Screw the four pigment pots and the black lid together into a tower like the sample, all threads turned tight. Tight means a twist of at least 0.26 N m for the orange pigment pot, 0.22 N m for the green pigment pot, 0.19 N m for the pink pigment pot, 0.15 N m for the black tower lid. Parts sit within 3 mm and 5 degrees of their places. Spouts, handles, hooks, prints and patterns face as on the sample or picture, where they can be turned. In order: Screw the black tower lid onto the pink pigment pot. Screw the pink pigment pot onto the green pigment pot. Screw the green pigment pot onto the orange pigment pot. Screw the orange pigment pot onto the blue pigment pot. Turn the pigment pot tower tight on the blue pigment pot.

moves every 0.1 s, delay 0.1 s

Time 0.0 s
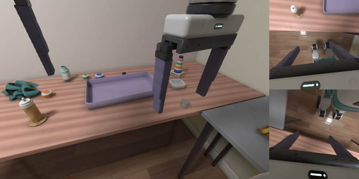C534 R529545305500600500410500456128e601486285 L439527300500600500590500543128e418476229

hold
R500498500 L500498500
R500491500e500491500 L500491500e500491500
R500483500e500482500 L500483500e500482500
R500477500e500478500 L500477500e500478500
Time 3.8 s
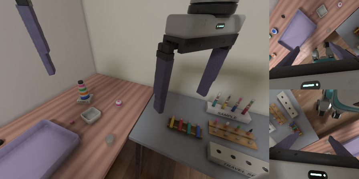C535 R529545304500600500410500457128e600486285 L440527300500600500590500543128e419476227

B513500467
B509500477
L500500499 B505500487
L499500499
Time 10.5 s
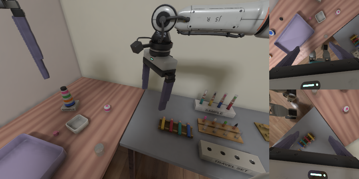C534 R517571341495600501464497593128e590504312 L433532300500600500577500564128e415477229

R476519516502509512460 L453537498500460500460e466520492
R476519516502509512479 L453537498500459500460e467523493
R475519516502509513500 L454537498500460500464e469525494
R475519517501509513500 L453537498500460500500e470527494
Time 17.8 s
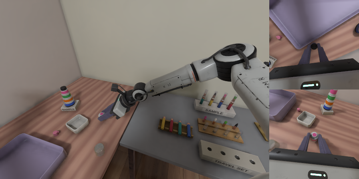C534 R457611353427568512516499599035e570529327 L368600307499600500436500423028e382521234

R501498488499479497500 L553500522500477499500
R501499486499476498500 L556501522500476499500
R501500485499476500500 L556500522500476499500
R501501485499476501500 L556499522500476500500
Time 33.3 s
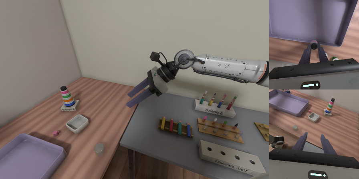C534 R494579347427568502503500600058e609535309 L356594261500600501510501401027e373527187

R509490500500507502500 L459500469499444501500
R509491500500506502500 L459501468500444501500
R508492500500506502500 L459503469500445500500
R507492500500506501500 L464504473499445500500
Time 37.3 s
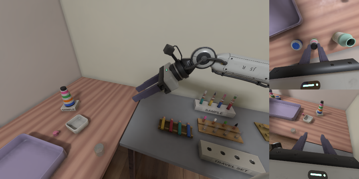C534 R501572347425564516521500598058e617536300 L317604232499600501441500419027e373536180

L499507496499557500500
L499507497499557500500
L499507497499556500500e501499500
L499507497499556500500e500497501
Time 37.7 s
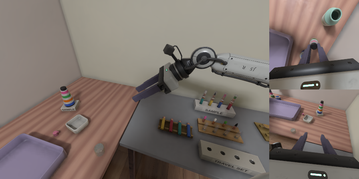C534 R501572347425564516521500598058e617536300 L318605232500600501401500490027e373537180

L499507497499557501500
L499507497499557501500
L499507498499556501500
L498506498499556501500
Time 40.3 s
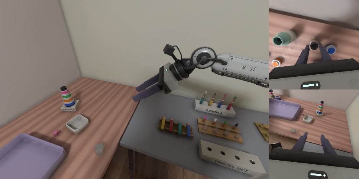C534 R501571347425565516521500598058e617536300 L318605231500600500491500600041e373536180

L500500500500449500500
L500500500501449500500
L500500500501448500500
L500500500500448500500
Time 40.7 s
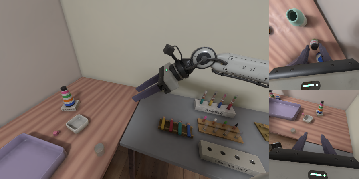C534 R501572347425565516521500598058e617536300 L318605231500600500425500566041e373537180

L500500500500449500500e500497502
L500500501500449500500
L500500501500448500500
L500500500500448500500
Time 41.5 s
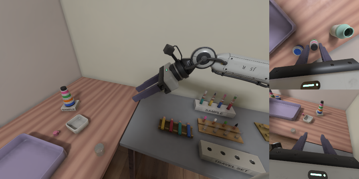C534 R501571347425565516521500598058e617536300 L318605231500600500433500426041e373536180

L500500500500449500500e501498500
L500500500500449500500
L500500501500449501500
L500501500500452500500
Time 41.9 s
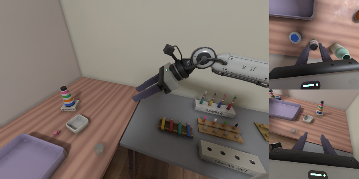C534 R501572347425565516521500598058e617536300 L318605231500600500503500400041e373536180

L500500500500470500500
L500500500500489500500
L500500500
hold
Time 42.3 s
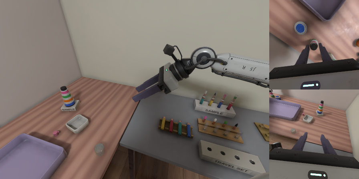C534 R501572347425565516521500598058e617536300 L318605231500600500548500412041e373536180

L500500500500500500460
hold
hold
hold
hold
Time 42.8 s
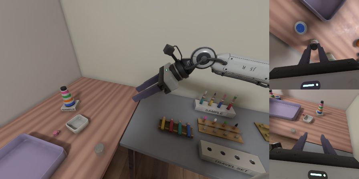C534 R501572347425565516521500598058e617536300 L318605231500600500548500412028e373536180

hold
L500500500500504500500
L500501500500522500500
L500501500500541500500
L500502499500549500500e500498501
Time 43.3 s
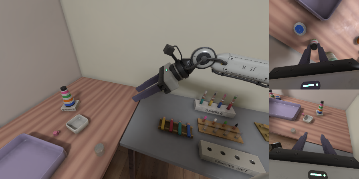C534 R501572347425565516521500598058e617536300 L318605231500600500535500406027e373536180

L500503499500551500500
L500504500500552500500
R499500500 L500504500500552500500
L499505499500551500500
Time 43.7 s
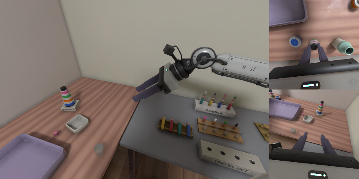C534 R501572347425564516521500598058e617536300 L318605231500600500461500408027e373536180

L499506499500551500500
L499506499500551500500
L499507499500552500500
L500507499500552500500e501498500
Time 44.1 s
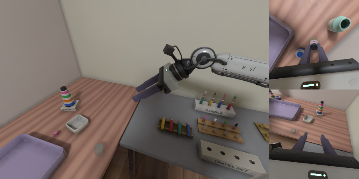C534 R501572347425564516521500598058e617536300 L317606231500600500408500460027e373537180

L500507499500551500500
L500507499500551500500
L500507498499552500500
L499507498499552500500
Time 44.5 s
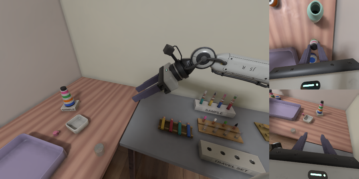C534 R501572347425564516521500598058e617536300 L317606231500600501407500536027e373536180

L499507498500551500500
L500507498500551500500
L500507498500552500500
L500507498499552500500
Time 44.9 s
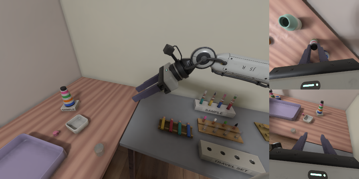C534 R501572347425564516521500598058e617536300 L317606231500600501458499591027e373536180

L500507498500551500500
L500507498500551500500e501499499
L500507498500548500500e500498499
L499507498499530500500
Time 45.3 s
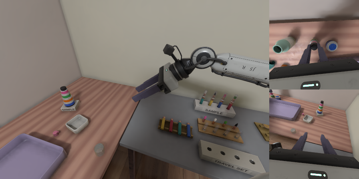C534 R501572347425564516521500598058e617536300 L317606231500600501533499594027e373536180

L499507498499511500500
hold
hold
L499500497
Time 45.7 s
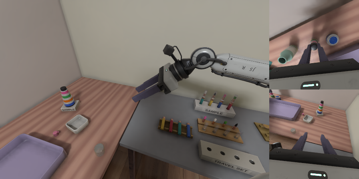C534 R501572347425564516521500598058e617536300 L317606231500600500558500582027e373536181

L500493497500497500500
L500481500500484500500
L501471502500468500500
L503469504500456500500
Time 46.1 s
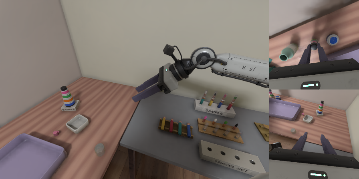C534 R501572347425565516521500598058e617536300 L318602231500600500549500587027e373536180

L506472506500449500500
L512479512500447500500
L517486518500446500500
L519491521500445499500e500494505
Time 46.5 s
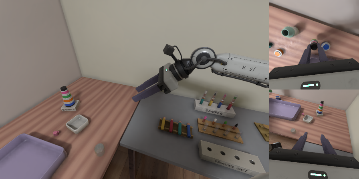C534 R501572347425565516521500598058e617536300 L321591234500600500480500598027e373534181

L521494522501445499500e500493504
L521495522501446500500
L521496521500446500500
L518497519500445499500
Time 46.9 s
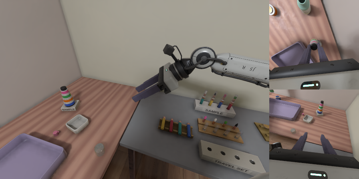C534 R501572347425565516521500598058e617536300 L329587243499600500415499553027e373532183

L515498516501447500500
L512498512501455500500
L508498509500465500500
L504499505500480500500
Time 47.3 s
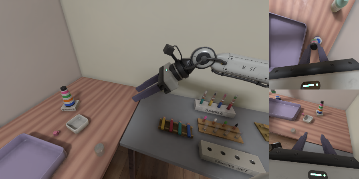C534 R501571347425565516521500598058e617536300 L336586250499600500402499480027e372531185

L502500502500493500500
hold
hold
hold
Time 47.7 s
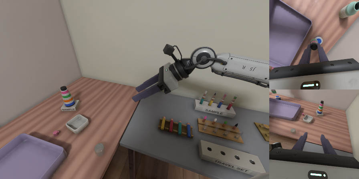C534 R501571347425565516521500598058e617536300 L337586252500600500407500463027e372530186

B501500506
B504500517
B507500529
L499501499 B509500540
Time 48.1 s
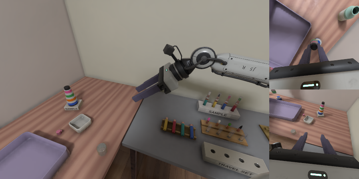C534 R501571347425564516521500598058e618536299 L337586252499600500407499463027e372530187

R499500500 L499500498 B511501550
R499500500 B514501559
L499500499500499500500 B516501566
B517501571
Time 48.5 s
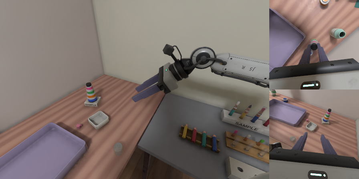C534 R501571347425565516521500598058e619536297 L337586251500600500407500463027e372531188

R499500500 B517501575
B517501577
B517501577
B517501575
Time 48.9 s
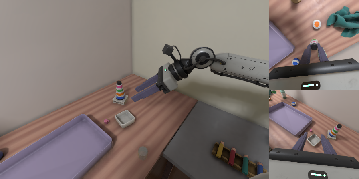C534 R501572347425565516521500598058e619536297 L337586251500600500408500462027e372531189

B517501571
B515501566
B513501558
R501499499 B511501550
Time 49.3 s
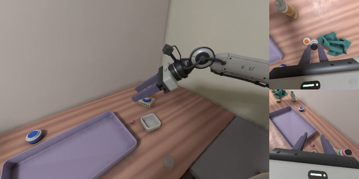C535 R501572347425565516521500598058e619536298 L337586251500600500408500462027e372531188

B510501540
R501500500 L501500501 B507500529
B504500516
R502500500 L501499502
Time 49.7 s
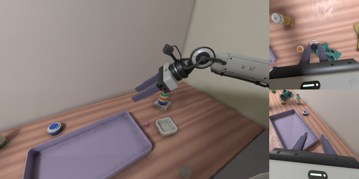C535 R501572347425565516521500598058e618536300 L337586251500600500408500462027e373531186

R502500500
hold
hold
hold
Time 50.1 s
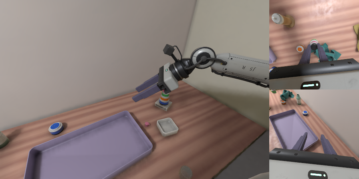C534 R501572347425565516521500598058e617536300 L337586252500600500408499462027e372530186

L502500504500484500500
L505501509500466500500
L508502515500454500500
L510502518501448500500
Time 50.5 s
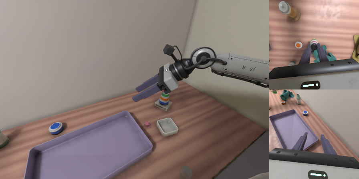C534 R501572347425565516521500598058e617536300 L339586254500600499425499434027e372530188

L510502519501445500500
L510502520501444500500e500492513
L511502520500444500500
L511501520500444500500
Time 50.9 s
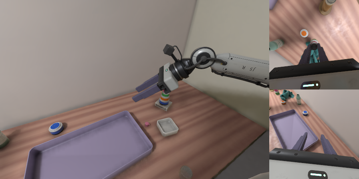C534 R501572347425565516521500598058e617536300 L343587263500600500497500400027e372528193

L510502519501444500500
L510503519501444500500
L510502517500444499500
L508502515500446499500e501495514
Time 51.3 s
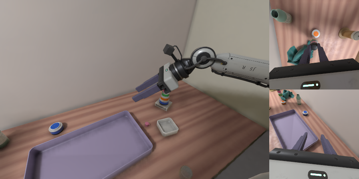C534 R501571347425565516521500598058e617536300 L348588271500600500573500431027e372527199

L505501511500454500500e501495510
L504500507500464500500e501497505
L503500504501479500500e500498503
hold
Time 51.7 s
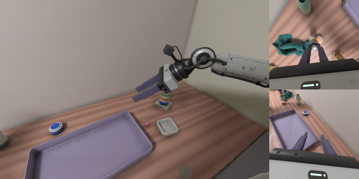C534 R501572347425565516521500598058e617536300 L350589275500600500599500486027e372525204

L500500500500499500500
hold
L501501499
L506504498
L511507496500499500500
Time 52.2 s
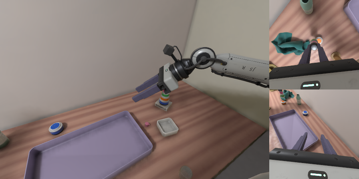C534 R501572347425565516521500598058e617536300 L350589275500600500599500489027e372525204

L514510495
L514512495500499500500
L510512497
L505509498
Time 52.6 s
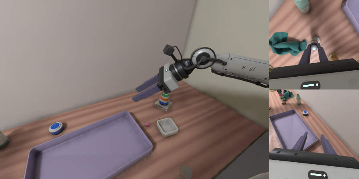C534 R501572347425565516521500598058e617536300 L355593274500600500600500490027e372527200

L502508499
L501509500
L500509500
L500507500
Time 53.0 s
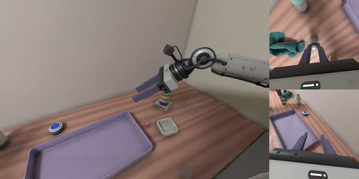C534 R501572347425565516521500598058e617536300 L357597273500600500600500491027e372528199

L500506500
hold
hold
L500506500499523500500
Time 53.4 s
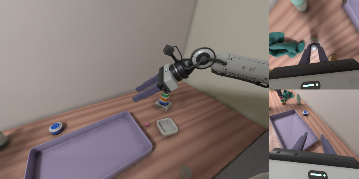C534 R501572347425564516521500598058e617536300 L357598273500600500600500491027e371528200

L500507500499546500500
L499507499500555500500
L499507498500556500500e500500498
L499507499499557500500
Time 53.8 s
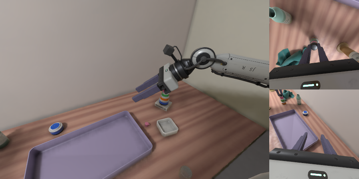C534 R501572347425564516521500598058e617536300 L357598274500600500574500433027e371529200

L499507499499557500500
L499507499500557500500
L499507499500556500500
L499507499500556500500
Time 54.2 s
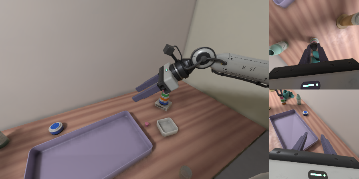C534 R501572347425564516521500598058e617536300 L357598274500600500500500400027e371529200

L499507499500557500500e500500498
L499507499500557500500
L499507499500557500500
L499507499500557500500
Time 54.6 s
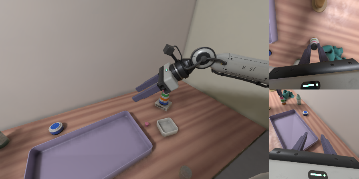C534 R501572347425564516521500598058e617536301 L357598274500600500426500433027e371529200

L499507499500556500500
L499507499500556500500
L500507499500557500500e500499500
L500507499499557500500
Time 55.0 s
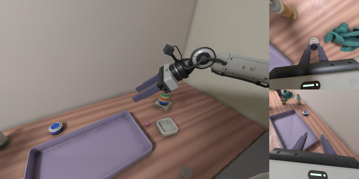C534 R501572347425564516521500598058e617536300 L357598274500600501401500510027e371531199

L500507499499557500500
L500507499500557500500
L499507499500557500500
L499507499499556500500
